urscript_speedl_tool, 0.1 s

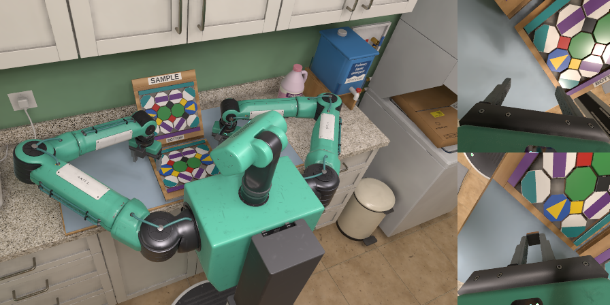R 106 1127 1069, 0 100 1, -97 0 23, 24. L -194 1104 937, 1 100 1, 93 0 -36, 90. Base. Camera 1207, 8 73 68, 99 -11 0

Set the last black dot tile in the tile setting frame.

speedl(in_tool([0.190, 0.133, 0.015, -0.02, -0.01, 0.23]), a=5) # right
rq_move(220) # right
speedl(in_tool([-0.177, -0.119, -0.032, 0.00, 0.00, 0.00]), a=5) # left
rq_move(47) # left
set_base([0.000, 0.000, 0.00])
